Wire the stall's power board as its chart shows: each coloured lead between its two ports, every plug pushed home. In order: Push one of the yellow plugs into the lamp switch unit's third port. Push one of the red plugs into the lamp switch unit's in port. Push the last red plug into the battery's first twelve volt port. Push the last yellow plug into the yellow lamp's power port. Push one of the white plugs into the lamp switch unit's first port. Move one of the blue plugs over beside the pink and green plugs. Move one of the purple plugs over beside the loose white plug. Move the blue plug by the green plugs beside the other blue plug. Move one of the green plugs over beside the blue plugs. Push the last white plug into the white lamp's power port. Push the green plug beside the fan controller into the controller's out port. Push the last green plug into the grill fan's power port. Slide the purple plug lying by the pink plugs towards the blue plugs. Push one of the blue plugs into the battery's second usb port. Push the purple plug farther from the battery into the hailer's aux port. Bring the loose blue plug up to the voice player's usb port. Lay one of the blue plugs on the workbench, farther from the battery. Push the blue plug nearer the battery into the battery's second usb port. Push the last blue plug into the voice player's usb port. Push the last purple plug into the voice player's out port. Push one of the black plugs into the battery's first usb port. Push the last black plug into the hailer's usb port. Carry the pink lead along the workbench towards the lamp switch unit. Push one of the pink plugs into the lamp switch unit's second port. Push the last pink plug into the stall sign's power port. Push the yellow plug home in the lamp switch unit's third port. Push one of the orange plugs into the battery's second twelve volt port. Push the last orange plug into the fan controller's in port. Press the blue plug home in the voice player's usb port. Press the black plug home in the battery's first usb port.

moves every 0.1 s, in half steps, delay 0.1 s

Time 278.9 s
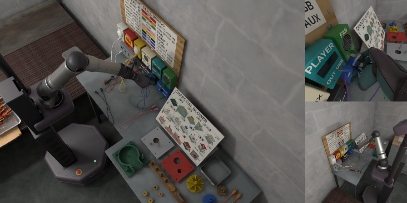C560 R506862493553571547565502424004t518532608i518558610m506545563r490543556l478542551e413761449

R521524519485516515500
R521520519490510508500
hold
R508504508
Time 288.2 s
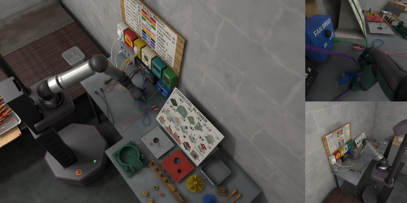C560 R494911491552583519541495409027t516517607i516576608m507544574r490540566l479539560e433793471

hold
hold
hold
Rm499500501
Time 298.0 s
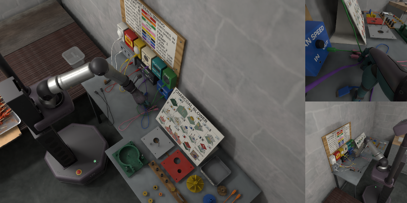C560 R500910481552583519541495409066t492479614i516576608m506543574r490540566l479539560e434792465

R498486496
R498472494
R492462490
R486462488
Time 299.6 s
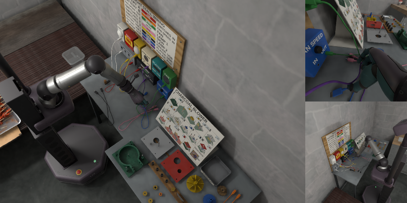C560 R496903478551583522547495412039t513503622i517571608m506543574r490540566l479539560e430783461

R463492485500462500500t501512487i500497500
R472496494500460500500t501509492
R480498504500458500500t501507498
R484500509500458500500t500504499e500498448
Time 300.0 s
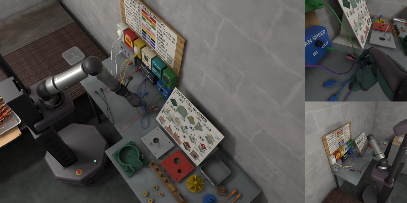C560 R490901475545583532563495423021t516519607i517567608m506543574r490540566l479539560e428779456

R487500510500456500500e501500445
R489500509500456500500t500504500
R489500509500456500500t500502499i500497499
R488500512502458499500t501503500i500500499
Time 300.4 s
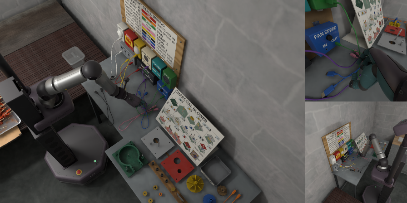C560 R488902477537584541580494440016t516524607i517567608m506543574r490540566l479539560e428779448

R488500512502458499500t501503499i501497499m500500499r500500499l500500499
R489500511502458499500t501501500i500501500m500501500r500500501l500499500
R489500511500458500500i500501501r500500501
R492500512500456500500m500500501
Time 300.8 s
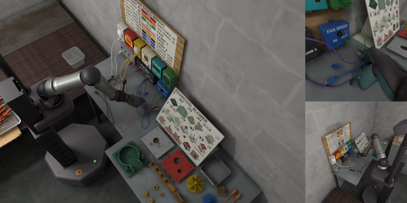C560 R485902479526583548591495460011t518528606i518565607m506543574r490540566l479539559e428779439

R493500514500456500500
R498502516500456500500l500501500
R503506518502458499500
R508508518502458499500
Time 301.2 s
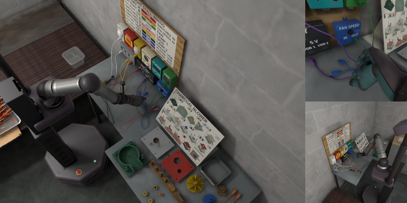C560 R484902482514584553598495482013t518527606i518566608m506544575r490540567l479539560e428782430

R510508520502458499500r500500499
R510508520500458500500
R509510522500458500500
R509510522500456500500
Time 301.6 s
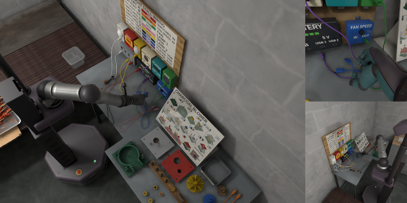C560 R485904485501583556600495505013t518527606i518566608m506543575r490540566l479539560e428789417

R511510521500458500500
R512506514500464500500
R512502508501474497500
R509498501501484497500
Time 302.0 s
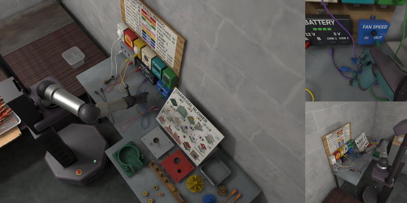C560 R486906490488583554596496528013t518527606i518566608m506543575r490540566l479539560e424809398

hold
hold
hold
hold
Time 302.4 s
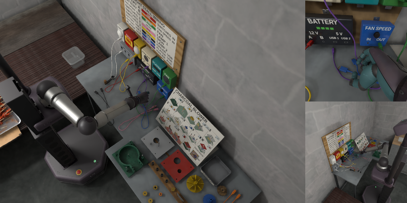C560 R487906489485583553594495535013t518527606i518566608m506543575r490540566l479539560e421823391

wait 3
R497498503
hold
hold
R496498502
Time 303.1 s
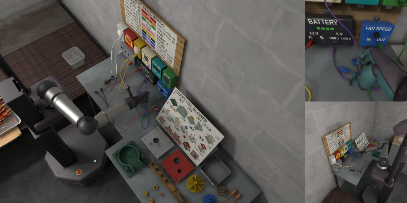C560 R487906490485583554594495535013t518527606i518566608m506543575r490540566l479539560e421823391

hold
hold
hold
R492510516
R485522532500502500500
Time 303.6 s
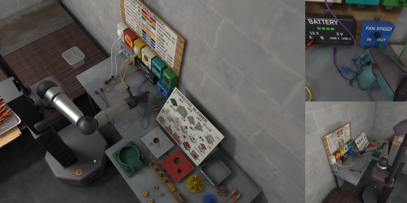C560 R487906490485583554594495535013t518527606i518566608m506543575r490540566l479539560e421822391

R481534547
R481538549500504500500
R484538539
R488534529499502498500
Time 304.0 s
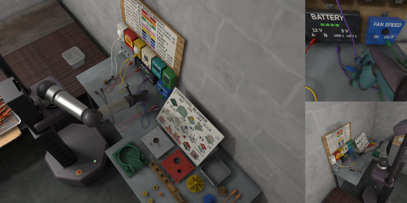C560 R485911497485583554594495533013t518527606i518566608m506543575r490540566l479539560e427817400

R491524515i499501500
hold
R494510502
Ri499502502
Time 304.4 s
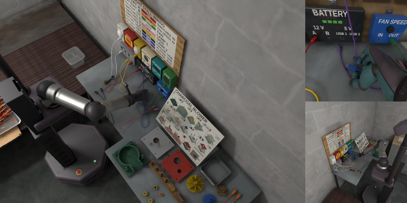C560 R484914499487583554594493533013t518527606i518566606m506543575r490540566l479539560e431812408

Rr500500501
Ri499502503
Ri499503503
R494510500497500503500
R492510501492500501500i498503503
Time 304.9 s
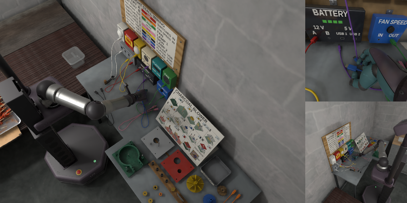C560 R484914499487583554594493533013t518527606i518566606m506543575r490540567l479539560e431812409

R494510502489500500500i498503504
R494508502486500497500i498503504r499500499
R494510502484500498500i498504504
R494510500484500498500
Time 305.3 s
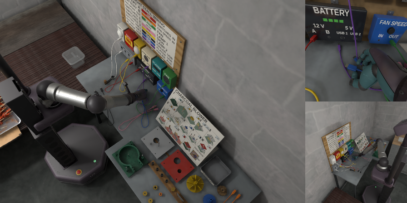C560 R484914499489586550594493533013t518527606i517566607m506543575r490540566l479539560e433806415

R496510500487500499500
R496510500r501500500
hold
Ri498505503
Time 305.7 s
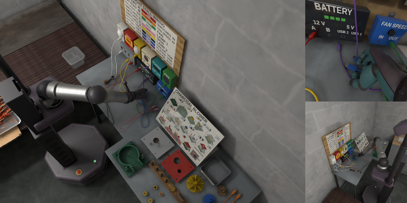C560 R484914499491589545594493533013t518527606i517566607m506543575r490540566l478539560e434798425

hold
hold
R493492499
R487472495
R471450482i498505503
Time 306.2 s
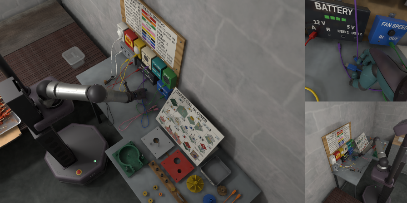C560 R484913499491589544594493533014t518527606i517568609m506543575r490540566l479539560e434798425

R454434467499502503500i499502501
R437430457503510501500i500498499e452412490
R430434456505518502500i501496497e450410506
R433446463510528502500e458418524
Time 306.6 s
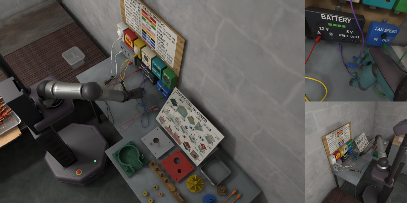C560 R477904494491589545595494530015t518527606i517570610m506543575r490540566l479539560e429788423

R438456471512534504500e464432534
R444464475514538503500e472444536
R450468478513540501500i500499500e474454532
R456474482512536502500e480466526
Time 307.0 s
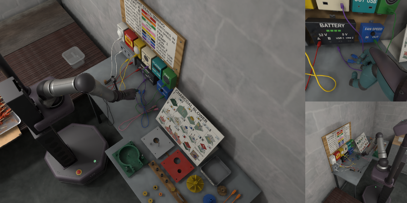C560 R468897490498586551599494512014t518527606i517568608m506543575r490540566l479539560e423776427

R465480484509528501500e486476519
R478486490e491484510
R487492495503508501500e496492506
R495496498e497496503
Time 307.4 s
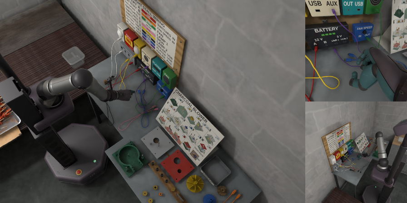C560 R464893488506583555600494498013t518527606i517567608m506543575r490540566l479539560e420771431

Re498500501
hold
hold
hold
hold
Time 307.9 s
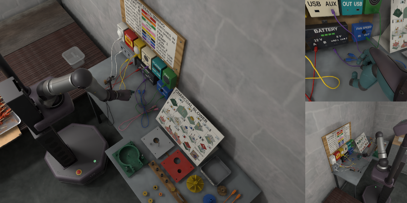C560 R463893488506583555600495497013t518527606i517567608m506543575r490540566l479539560e420771431

hold
R499500498
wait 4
Rt500497505i499504506
Rt500488514i497516515
Rt502474517i498529515
Rt500471511i499531507
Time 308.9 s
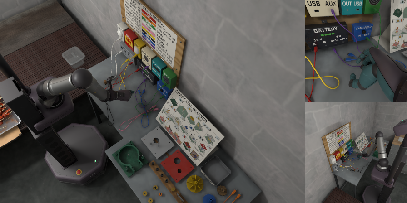C560 R463893487506583555600495497028t518519617i515579621m506543575r490540566l479539560e420771431

Rt498476503i501519501
Ri501508499
Rt498495499
Rt498497499
Rt499508501i500495502
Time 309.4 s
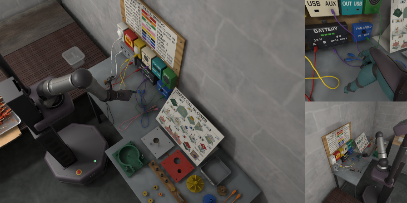C560 R463893487506583555600495497070t516490624i515605624m506543575r490540566l479539560e420771431

R503500503500504500500t499516501i500489502
R509502505499506503500i500489501
R513504510499508503500t500511500i500488500
R515504509497510503500t500512500i500490500
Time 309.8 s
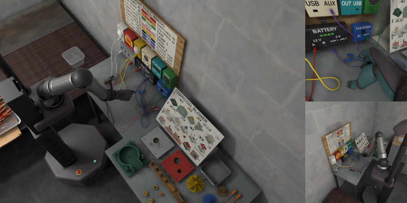C560 R464894488506583555600496495049t515504625i515593626m506543575r490540566l479539560e420771432

R515504511497510503500t500514500i500489500
R517504510497510503500t500512500i500489500
R517506510499510503500t500510500i500489500
R517508510499510503500t500508500i500488500
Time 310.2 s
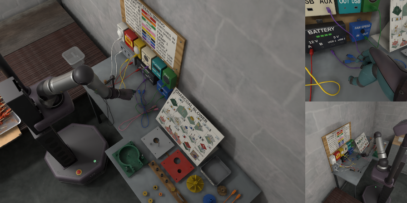C560 R467895490508584553599497490027t515519625i515579626m506543575r490540566l479539560e421771436

R519510509499508503500t500509500i500488500
R522510510499506503500t500501500i500495500
R522512510499506503500t501507498i501492498m500500499r500500499l500500499
R521512509t500504500i500495500m499500500r499500500l500499500
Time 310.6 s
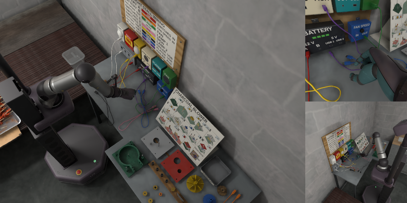C560 R470896491509585553599499485014t515527625i515567626m507543575r490540566l479539560e423772440

R519512509t500507498i500493498m500500499r500500499
R518514508t501513496i502487496m500500497r500500497l501500498
R520512507t500502500i500497500m500501500r500500501l501500500
R518514506t501506499i501494499m500500499r500500499l500501499
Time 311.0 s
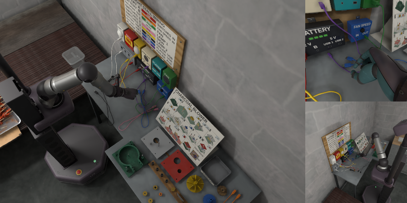C560 R474899493509585552599500484000t516538622i517555623m506543572r490540564l479539558e425774442

R519512505t500496502i499504502m500500502r500500502l500500501
R518514506t500494502i499506502l500500501
R520512507t499493502
R518512506
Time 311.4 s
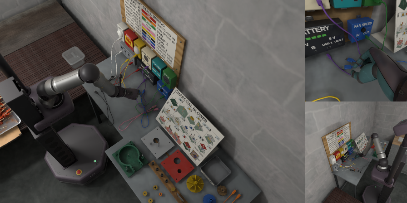C560 R477901494509585552599500484003t516534624i516560625m506544574r490540566l479539559e427777443

R512508504
hold
hold
hold
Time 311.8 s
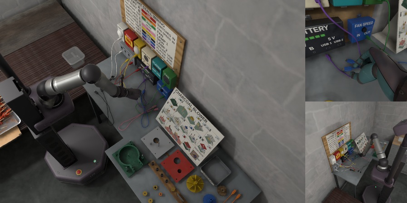C560 R479902494509585552599500484006t515531625i516561626m506544574r490540566l479539560e428779443

R503502503496504502500
R511504506493508503500
R516506508488512503500
R520506511486514504500
R519508509484514502500
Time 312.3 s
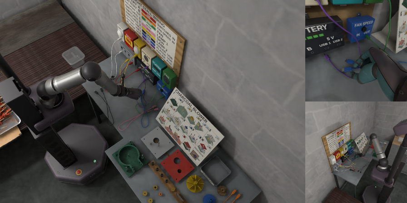C560 R481903495509586550598500481006t515531625i516561626m506544574r490540566l479539560e428778448

R522506510486514504500
R528508506487512501500
R534510503492510501500
R534516499494506500500
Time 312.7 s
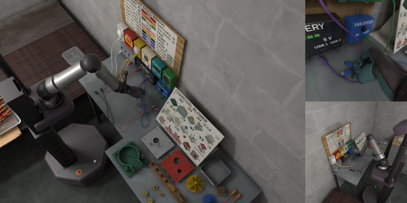C560 R484905496511590542596500474006t515531625i516561626m506544574r490540566l479539560e426777460

R531520496
R521522498
R513524499
R504516500
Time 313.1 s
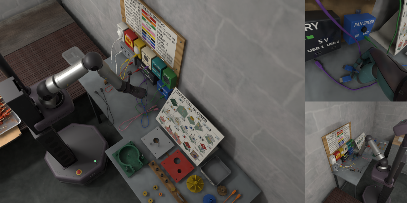C560 R490908496512591539596500471006t515531625i516561626m506544574r490540566l479539560e428780464

hold
hold
hold
hold
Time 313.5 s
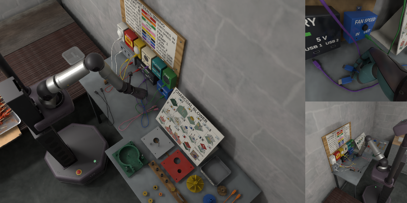C560 R490910496512591539596500471006t515532624i516561626m506544574r490540566l479539560e429782465

Rt500505500i500494500
R498500496
Rt500503500
Rt500505498i501494498m500500499r500500499l500500499
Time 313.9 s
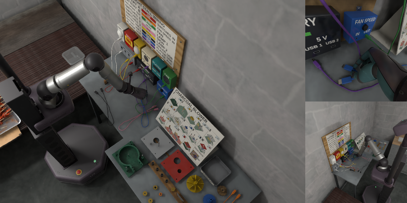C560 R490910496512591539596500471001t515535625i516558626m506544574r490540566l479539560e429782465

Rt500506498i501494498m500500497r500500497l500500497
hold
R497498499m500500497r500500497l501501497
R497494499m500500497r500500497
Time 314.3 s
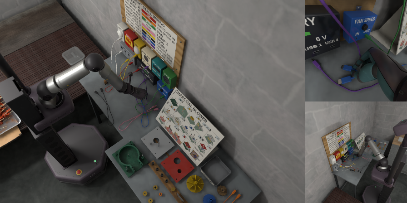C560 R490910496512591539596500471000t515537624i516555625m506544572r490540564l478539557e429783465

R494478496500498500500m500500497l500501498
R489464494500494500500i501495498m500500497r500501498l500501498
R480464489500486500500t501506498m500500497r500501498
R472474484502476499500i501494498l500500499
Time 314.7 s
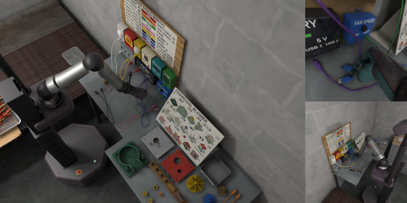C560 R490908496512591539596500472000t515537624i516554625m506544568r490540561l479540555e428780464

R464486482503468501500r500501498l500500499
R464490480504464500500m500500499
R463492483503464501500t500507498i501493497m500501498l500500499
R463492483504464498500t500509498i501492497r499501498l500501499
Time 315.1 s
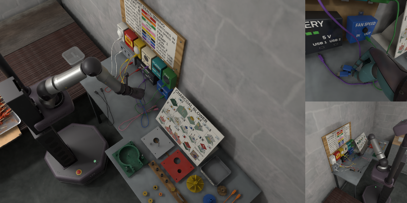C560 R485905493506591541599500486000t515537624i516554625m506544566r490542558l478541553e428778452

R461494484502462499500t501510497i502491497m500501498l500501498
R463494483504462498500t501510497i502490497
R463494483503464501500r500501499
R463496483503464501500t501510497i501489496m500500499
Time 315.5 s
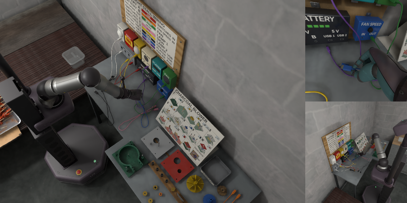C560 R479904491497591542600500506000t515538624i517554625m506545564r490542557l478542551e427779436

R463498485503466501500t501511497
R464502487502468499500
R467504488502470499500
R468506492502470499500
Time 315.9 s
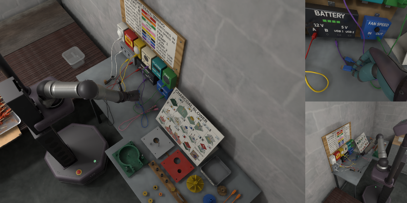C560 R473904489489590542597500525000t515538624i516554625m506545563r490543556l478542551e425784420

R470508491502472499500
R470510491500472500500
R468510492500472500500
R468510492500472500500
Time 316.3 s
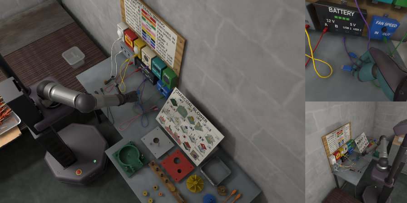C560 R468905487483590540592500539000t515538624i516554625m506545563r490543556l478542551e423792406

R469512493500474500500
R472516494500476500500
R478520500
R484524504502490499500
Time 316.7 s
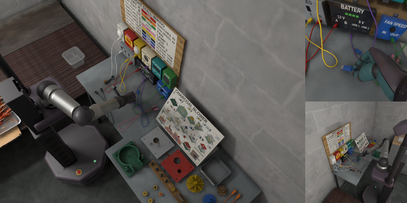C560 R463907486477590537585500552000t515538624i516554625m506545563r490543556l478542551e419803394

R492518506
hold
hold
hold
